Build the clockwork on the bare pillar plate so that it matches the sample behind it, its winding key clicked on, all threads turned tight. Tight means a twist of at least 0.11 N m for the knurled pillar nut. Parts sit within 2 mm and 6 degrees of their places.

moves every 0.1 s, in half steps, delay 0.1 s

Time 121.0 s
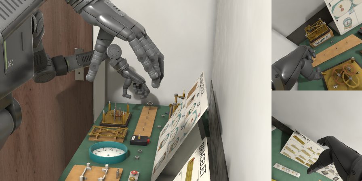C517 R496547428500600500599500487096t515488623i521606624m504606625r487607622l472604602e419547399 L505636677500600493401501511022t516479606i517428608m506456574r490459564l479461559e413595652

L571500590512516499500
L558510577510512499500r500501501
L544520556506508498500
L524526528504504498500
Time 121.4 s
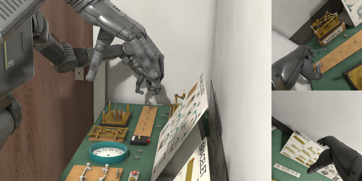C517 R496547428500600500599500487096t515488623i521606624m504606625r487607622l472604602e419547399 L516637692500600498402500520022t516479606i517428608m506456574r490460565l478461559e432586655

L511520511
L502512500502502500500
hold
L498498498
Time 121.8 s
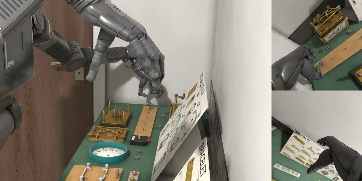C517 R496547428500600500599500487096t515488623i521606624m504606625r487607622l472604602e419547399 L518640694500600499402500521022t516479606i517428608m506456574r490460566l478461559e436586654

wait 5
L498496500
hold
hold
hold
